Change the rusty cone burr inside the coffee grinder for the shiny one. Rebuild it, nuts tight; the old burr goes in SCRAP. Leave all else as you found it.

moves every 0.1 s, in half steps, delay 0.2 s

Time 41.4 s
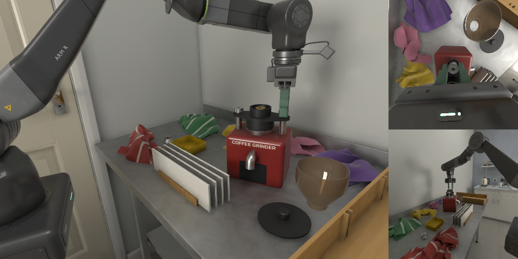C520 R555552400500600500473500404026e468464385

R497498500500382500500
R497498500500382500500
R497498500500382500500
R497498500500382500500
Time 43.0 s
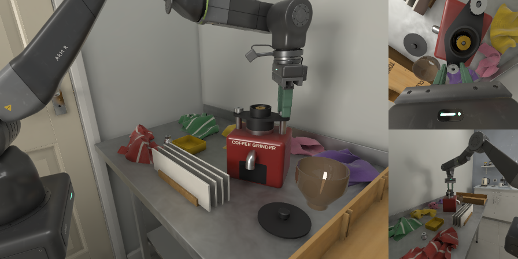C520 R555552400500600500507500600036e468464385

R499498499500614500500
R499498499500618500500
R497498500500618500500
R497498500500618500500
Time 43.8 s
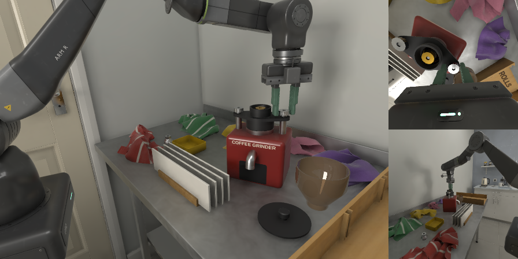C520 R555551400500600500600500493033e468464385

R496500498500616500500
R497498500500616500500
R497498500500618500500
R499498499500618500500
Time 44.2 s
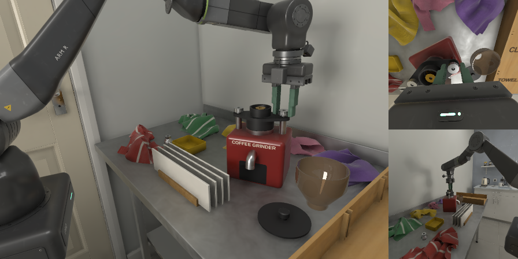C520 R555552400500600500558500418033e468464385

R499498499500618500500
R497498500500618500500
R497498500500618500500
R499498501500618500500
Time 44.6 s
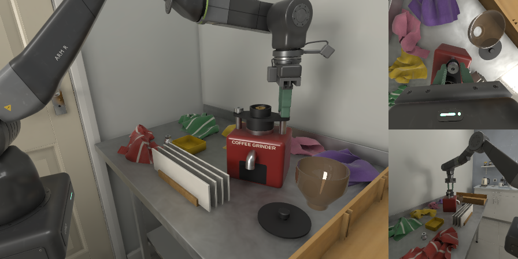C520 R555552400500600500483500402033e468464385

R500498500500618500500
R499498499500618500500
R497498500500616500500
R497498500500616500500
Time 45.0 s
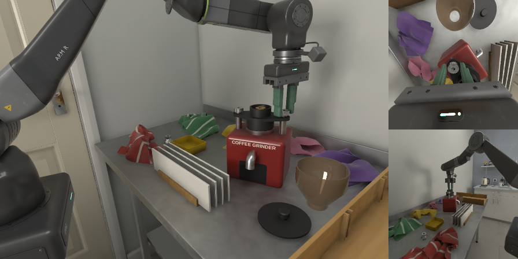C520 R555551400500600500407500462033e468464385

R497500500499618499500
R499500499499612499483
R497498500501574499500
R499498499501534499500
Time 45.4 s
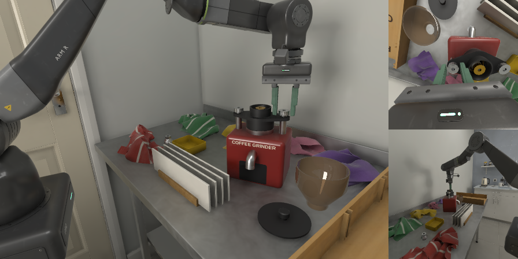C520 R555552400500600499412500548033e468464385

hold
hold
R497498500500500500500
hold
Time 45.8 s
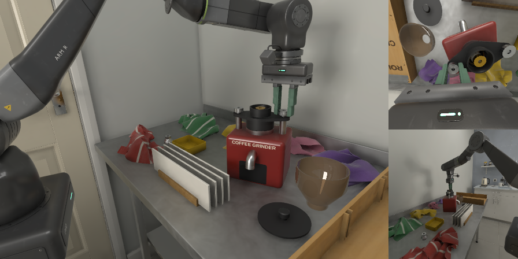C520 R555552400500600500427500568025e468464385

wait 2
R497498500500450500500
R497498500500400500500
R497498500500384500500
R497498500500382500500
R497498500500382500500
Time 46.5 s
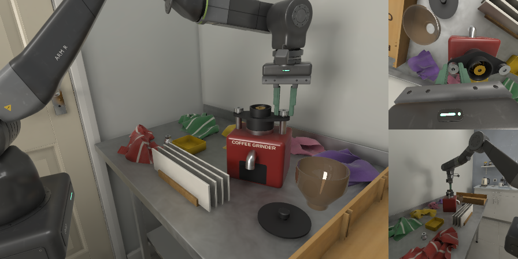C520 R555552400500600500407500537025e468464385

R497498500500382500500
R497498500500382500500
R497498500499382499500
R497498500499382499500
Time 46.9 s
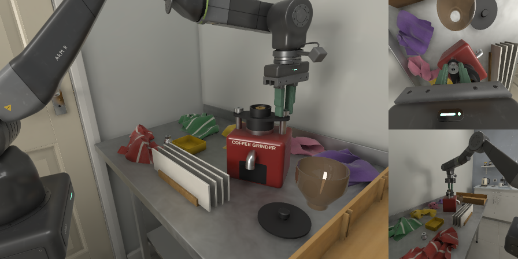C520 R555552400500600500419500441025e468464385

R497498500500382500500
R497498500499382501500
R497498500500382500500
R497498500500382500500
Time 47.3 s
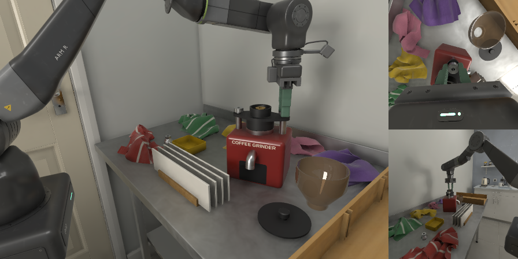C520 R555552400500600500495500400025e468464385

R497498500500384500500
R497498500500384500500
R497498500499382499500
R497498500500382500500
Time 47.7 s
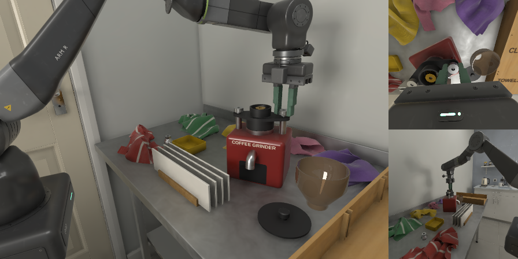C520 R555552400500600500574500433025e468464385

R497498500500382500500
R497498500500382500500
R497498500500382500500
R497498500500382500500
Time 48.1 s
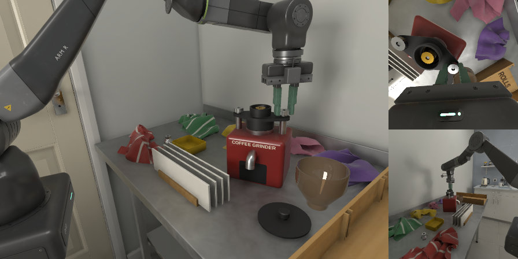C520 R555551400500600500599500517025e468464385

R497498500500382500500
R497498500500382500500
R497498500500390500510
R497498500500426500508
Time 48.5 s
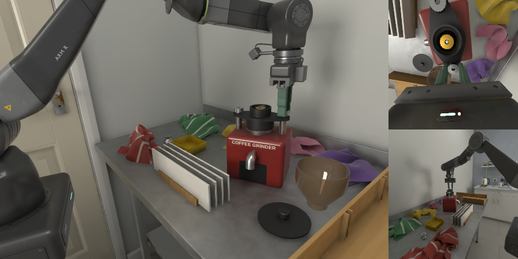C520 R555551400500600500548500587025e468464385

R497498500500474500500
R499498499500538500500
R499498499501592499500
R499498499501614499500
